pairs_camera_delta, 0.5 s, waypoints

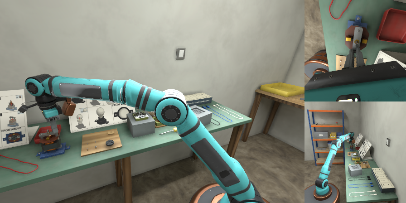R -471 137 678, -2 92 39, -70 -29 65, 8. Camera 521, 2 -92 -39

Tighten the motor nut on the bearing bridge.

position x=-1 y=+0 z=+1 rotation rx=-0.9 ry=+38.0 rz=+15.8
